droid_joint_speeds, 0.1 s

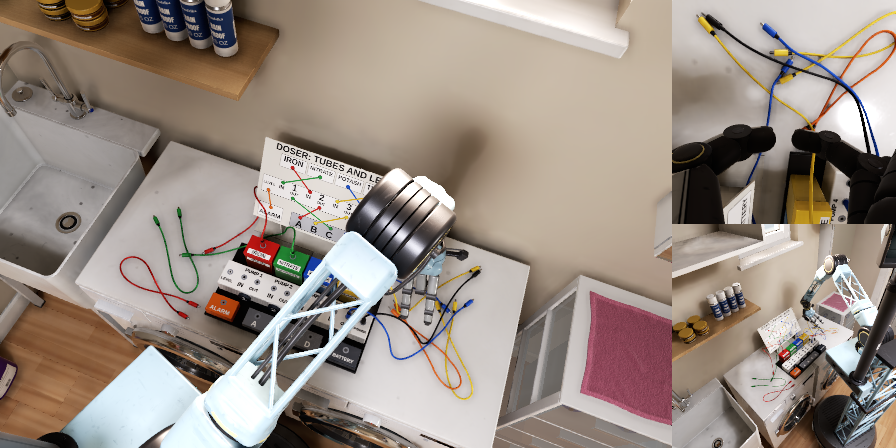R joints 5 56 9 96 140 -33 10, 765 -50 144, 3 -22 -97, -92 -40 6, 15, tips 0 -21 158, 30 125 157, 0 18 160, -30 121 160. Torso joints 764. Base. Camera 169 -161 1401, 39 28 -88, 64 -76 5

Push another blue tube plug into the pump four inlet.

[0.48, 0.51, 0.43, -0.59, 0.42, -0.32, -0.58, 0.90, 0.000, 0.000, 0.000, 0.000, 0.000, 0.000, 0.000, 0.000, 0.000, 0.000, 0.000, 0.000, -0.006, 0.000, 0.000, 0.00]
